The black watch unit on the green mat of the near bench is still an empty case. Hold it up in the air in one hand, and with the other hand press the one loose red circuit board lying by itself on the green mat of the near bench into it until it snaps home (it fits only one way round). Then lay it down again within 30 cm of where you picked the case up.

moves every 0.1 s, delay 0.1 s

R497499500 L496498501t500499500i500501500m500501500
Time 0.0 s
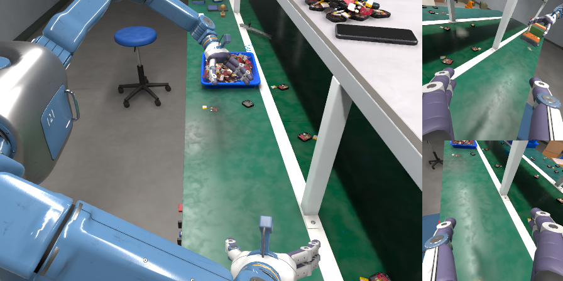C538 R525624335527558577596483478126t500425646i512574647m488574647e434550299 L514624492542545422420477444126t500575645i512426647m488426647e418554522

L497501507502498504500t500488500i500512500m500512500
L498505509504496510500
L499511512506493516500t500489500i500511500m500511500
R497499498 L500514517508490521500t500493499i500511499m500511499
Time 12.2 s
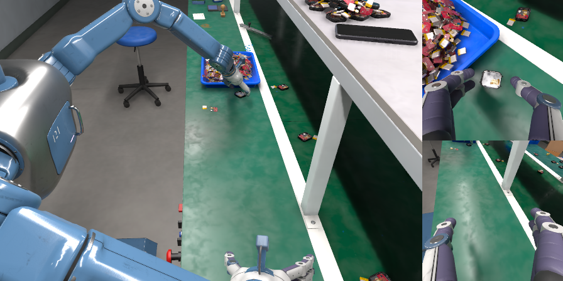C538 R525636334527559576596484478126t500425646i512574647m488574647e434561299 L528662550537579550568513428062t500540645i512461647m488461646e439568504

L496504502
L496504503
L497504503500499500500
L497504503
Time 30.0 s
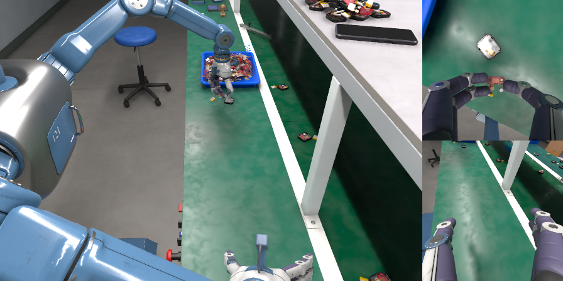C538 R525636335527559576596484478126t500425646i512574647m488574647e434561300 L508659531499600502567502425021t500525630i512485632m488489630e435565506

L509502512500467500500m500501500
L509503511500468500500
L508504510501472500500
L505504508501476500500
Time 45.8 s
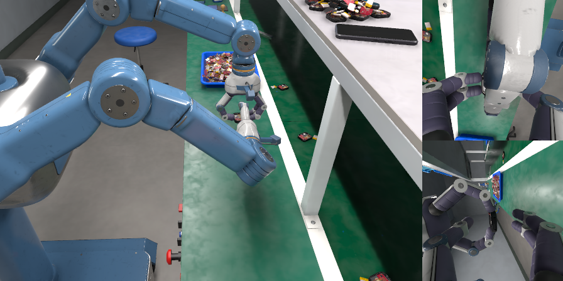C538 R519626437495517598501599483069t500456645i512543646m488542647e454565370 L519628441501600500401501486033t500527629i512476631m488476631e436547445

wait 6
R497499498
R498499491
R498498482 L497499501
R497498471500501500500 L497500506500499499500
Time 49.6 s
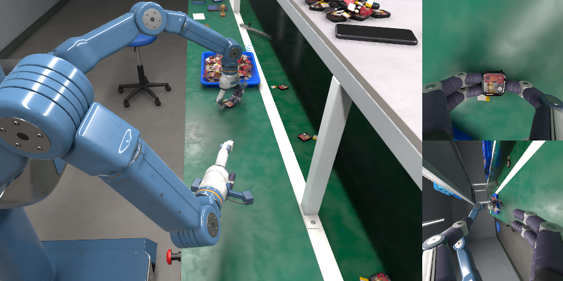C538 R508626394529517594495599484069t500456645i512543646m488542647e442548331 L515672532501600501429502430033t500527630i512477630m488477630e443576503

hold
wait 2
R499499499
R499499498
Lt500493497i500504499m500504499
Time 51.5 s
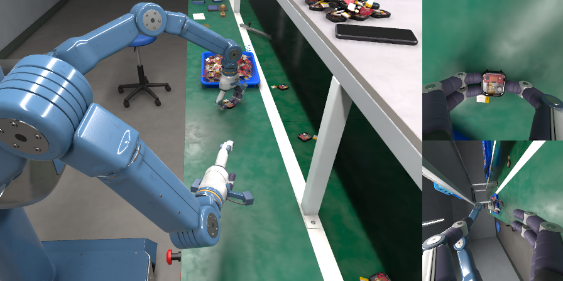C538 R508626394529517594495599484069t500456645i512543646m488542647e442548330 L515673531502600501429502430033t500527629i512476630m488476631e444576503

hold
L495498501
hold
Lt500496499i500503499m500503499
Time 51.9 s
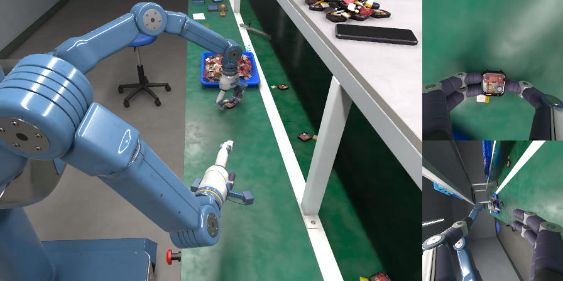C538 R508626394529517594495599484069t500456645i512543646m488542647e442548330 L515673531501600501429502430033t500527629i512476630m488476631e443576503

Lt500499500i500501500m500501500
Lt500502500i500498500m500498500
Lt500504500i500496500m500496500
Lt500506500i500494500m500493500
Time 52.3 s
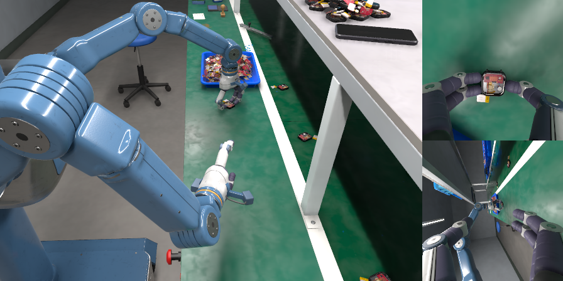C538 R508626394529517594495599484069t500456645i512543646m488542647e442548330 L515672532502600501429502430037t500529629i512474631m488474631e443576503

Li500494500
Li500496500
Lt500501500m500499500
L496495500
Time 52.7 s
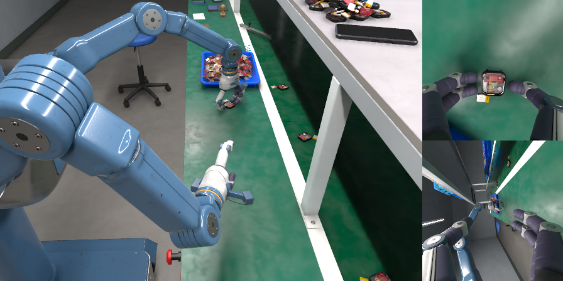C538 R508626394529517594495599484069t500456645i512543646m488542647e442548330 L515672532502600501429502430047t500533629i512469631m488469631e443576503

L496488500
L494478500501499499500t500499500
L491467498502499497500
L485460496504499493500
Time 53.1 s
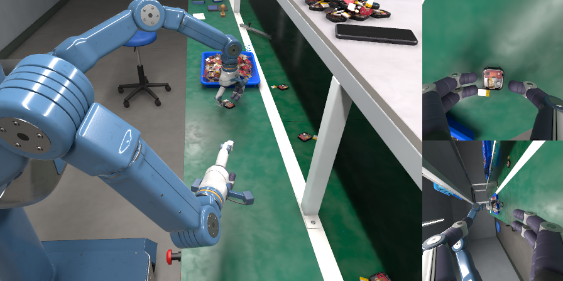C538 R508627394529517594495599484069t500456645i512543646m488542647e442548330 L515667531503600502429503430047t500533629i512469631m488469631e442573504

L478459493507499489500
L474463491508500486500
L475469490507500487500
L479476492505500490500
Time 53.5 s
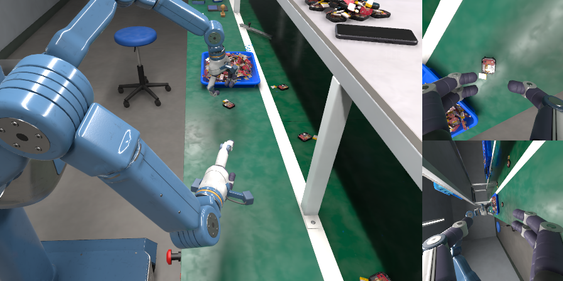C538 R508626394529517594495599484069t500456645i512543646m488542647e442548330 L508651528520597511431522431046t500532629i512469631m488469631e425556509

L484484495504500494500
L489490498502500496500
L493495499
hold
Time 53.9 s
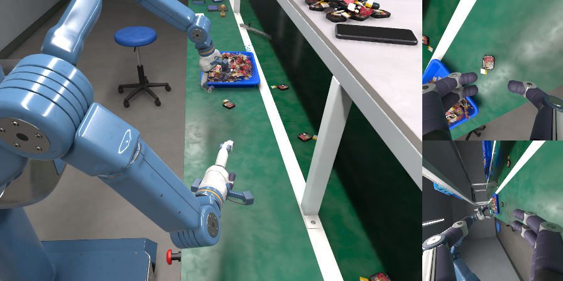C538 R508626394529517594495599484069t500456645i512543646m488542647e442548330 L504645526529594515434532432046t500532629i512469631m488469631e412550514

hold
hold
hold
L495499501
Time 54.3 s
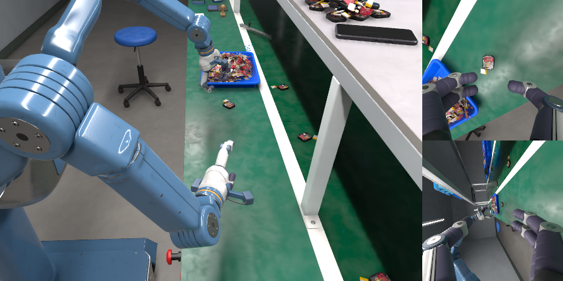C538 R508626394529517594495599484069t500456645i512543646m488542647e442548330 L504645525529595515433531432046t500532629i512469631m488469631e412550514

hold
hold
hold
hold
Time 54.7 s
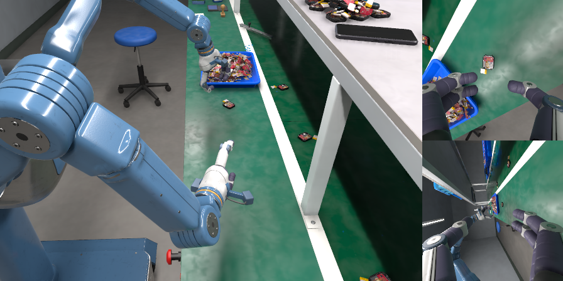C538 R508626394529517594495599484069t500456645i512543646m488542647e442548330 L504645526529595515433531432046t500532629i512469631m488469631e412550514

hold
hold
hold
hold
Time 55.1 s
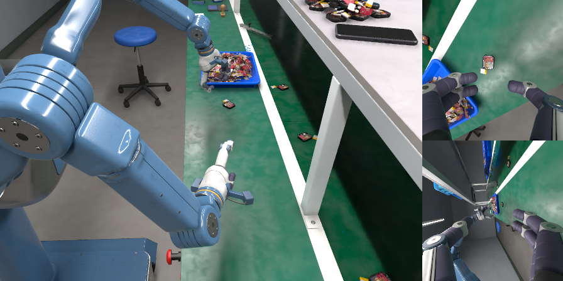C538 R508626394529517594495599484069t500456645i512543646m488542647e442548330 L504645526529595515433531432046t500532629i512469631m488469631e412550514

done
